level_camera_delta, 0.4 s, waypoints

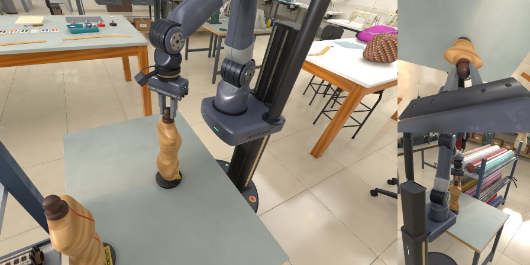R -64 368 521, 0 100 0, -88 0 47, 28. Base. Camera 1448, 6 65 76, 100 -9 0

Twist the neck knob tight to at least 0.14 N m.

R500500499500494500510 B500500500
